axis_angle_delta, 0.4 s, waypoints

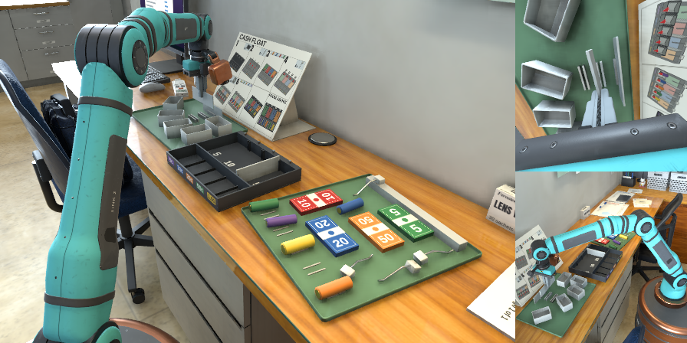R 541 740 101, 0 0 -100, 97 25 0, 3. Camera 199 -577 561, 34 80 -50, 92 -39 0

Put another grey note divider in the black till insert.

position: 0.2 -11.2 0.7; rotation: -0.03 -0.01 1.00 24.8; gripper: 0.0
